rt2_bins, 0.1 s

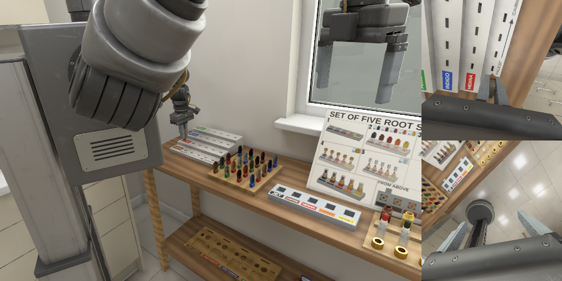R 430 -324 472, 0 0 -100, 0 -100 0, 110. L 355 488 98, 0 0 -100, -90 -45 0, 11. Base. Camera 53 -639 584, 33 85 -41, 92 -38 -6

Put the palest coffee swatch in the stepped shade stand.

0 128 128 128 128 128 128 0 128 127 119 128 128 128 255 128 128 128
